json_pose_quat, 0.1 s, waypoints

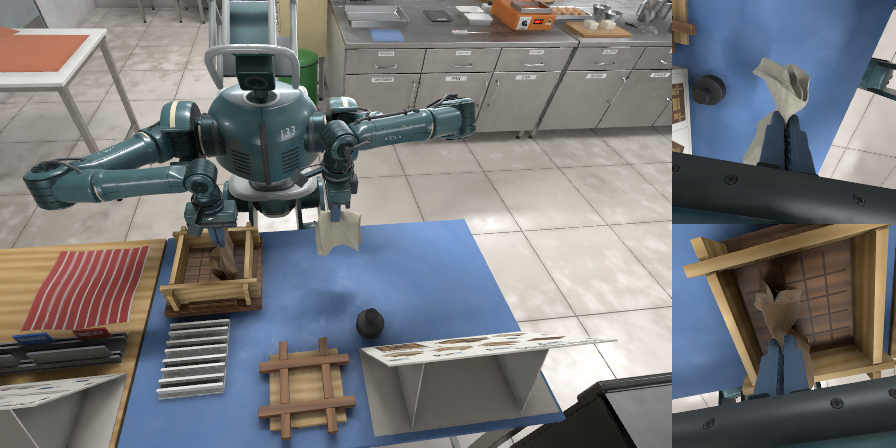R 302 -128 147, 0 -1 -100, 0 -100 1, 3. L 332 159 246, 0 1 -100, -100 0 0, 3. Base. Camera 939 57 862, -68 12 -72, 13 99 4
{"right": {"position": [0.302, -0.128, 0.147], "rotation": [0.003, 1.000, -0.001, 0.002], "gripper": 0.003}, "left": {"position": [0.332, 0.159, 0.246], "rotation": [0.002, -0.705, 0.709, 0.003], "gripper": 0.003}, "base": [0.000, 0.000, 0.000]}

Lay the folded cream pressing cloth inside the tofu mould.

{"right": {"position": [0.302, -0.167, 0.090], "rotation": [0.003, 1.000, 0.001, 0.001], "gripper": 0.000}, "left": {"position": [0.333, 0.159, 0.246], "rotation": [0.001, -0.708, 0.707, 0.003], "gripper": 0.000}, "base": [0.000, -0.001, 0.000]}
